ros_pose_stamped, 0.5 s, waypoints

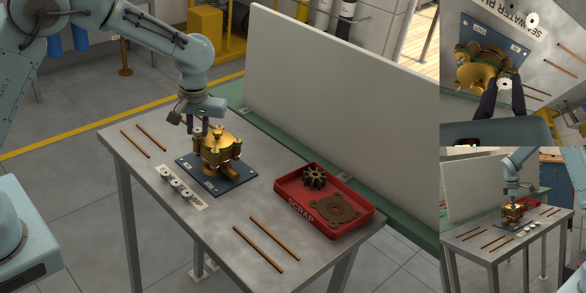R 540 -115 116, 0 0 -100, -65 76 0, 24. Base. Camera 31 -811 717, 52 60 -60, 78 -63 4
pose: {position: {x: 0.5399, y: -0.1154, z: 0.1164}, orientation: {x: 0.346, y: -0.938, z: -0.001, w: 0.000}}
gripper: {position: 0.0245}
base: {forward: 0.0000, left: 0.0000, turn_left: 0.000}

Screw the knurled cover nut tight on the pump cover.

pose: {position: {x: 0.5525, y: -0.1132, z: 0.1153}, orientation: {x: -0.179, y: -0.984, z: -0.001, w: 0.000}}
gripper: {position: 0.0149}
base: {forward: 0.0001, left: 0.0000, turn_left: 0.000}
